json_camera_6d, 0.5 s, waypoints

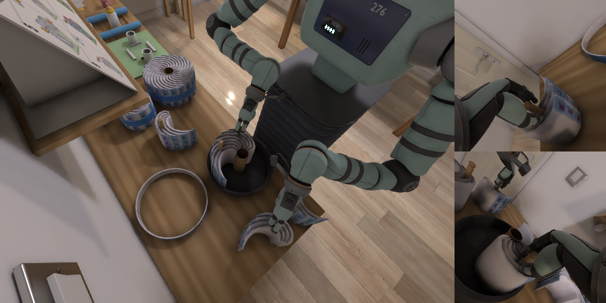R 50 -69 692, -18 63 76, -52 60 -62, 11, tips 13 27 104, 20 49 105, 5 52 106. L 130 189 564, -10 62 78, 40 -69 60, 20, tips 13 -23 105, 20 -54 106, 6 -56 105. Base. Camera 1424, 6 -47 -88
{"right": {"position": [0.050, -0.069, 0.692], "rotation": [0.838, 0.501, -0.216, -0.515, 0.595, -0.617], "gripper": 0.011, "thumb": [0.013, 0.027, 0.104], "index": [0.020, 0.049, 0.105], "middle": [0.005, 0.052, 0.106]}, "left": {"position": [0.130, 0.189, 0.564], "rotation": [-0.910, -0.373, 0.182, 0.404, -0.692, 0.598], "gripper": 0.020, "thumb": [0.013, -0.023, 0.105], "index": [0.020, -0.054, 0.106], "middle": [0.006, -0.056, 0.105]}, "base": [0.000, 0.000, 0.000]}

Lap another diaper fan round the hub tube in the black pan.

{"right": {"position": [0.032, -0.099, 0.642], "rotation": [0.838, 0.501, -0.217, -0.515, 0.594, -0.617], "gripper": 0.040, "thumb": [0.013, 0.013, 0.104], "index": [0.020, 0.066, 0.105], "middle": [0.006, 0.066, 0.105]}, "left": {"position": [0.130, 0.190, 0.566], "rotation": [-0.909, -0.374, 0.182, 0.404, -0.693, 0.597], "gripper": 0.000, "thumb": [0.013, -0.028, 0.105], "index": [0.020, -0.042, 0.106], "middle": [0.006, -0.047, 0.105]}, "base": [0.000, 0.000, 0.000]}
